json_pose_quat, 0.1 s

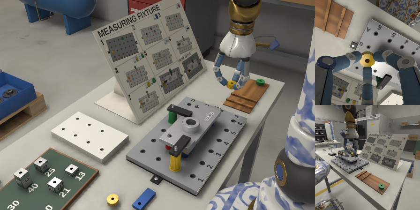R 307 -269 142, 0 0 -100, 7 100 0, 24, tips 0 -20 146, 17 10 146, -17 10 146. Base. Camera 85 442 593, 45 -67 -60, -83 -55 -1
{"arm": {"position": [0.307, -0.269, 0.142], "rotation": [0.001, 0.035, 0.999, -0.001], "gripper": 0.024, "thumb": [0.000, -0.020, 0.146], "index": [0.017, 0.010, 0.146], "middle": [-0.017, 0.010, 0.146]}, "base": [0.000, 0.000, 0.000]}

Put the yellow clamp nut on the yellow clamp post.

{"arm": {"position": [0.312, -0.203, 0.143], "rotation": [0.000, -0.108, 0.994, 0.005], "gripper": 0.010, "thumb": [0.000, -0.015, 0.144], "index": [0.011, 0.006, 0.143], "middle": [-0.011, 0.006, 0.143]}}
